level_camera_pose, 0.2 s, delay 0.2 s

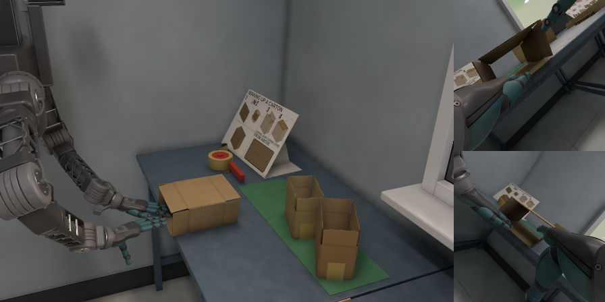R -269 842 1127, 35 88 30, 67 -47 58, 96, tips -1 -12 121, 27 144 97, 4 155 100, -18 148 94. L -281 899 1313, 36 93 1, -93 36 -5, 29, tips 55 -104 75, 27 -143 97, 4 -153 102, -18 -144 98. Base. Camera 1652, 0 41 91, 100 -1 0
R433711532535588530567453558096t500500500i500500500m500500500r500500500 L430725578536593501407536495029t500500500i500500500m500500500r500500500 B500500500

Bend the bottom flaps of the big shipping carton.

R434709545535589530567454558096t501500500m500501498 L427729578529596501404529496014i500504504m503519517r501506506
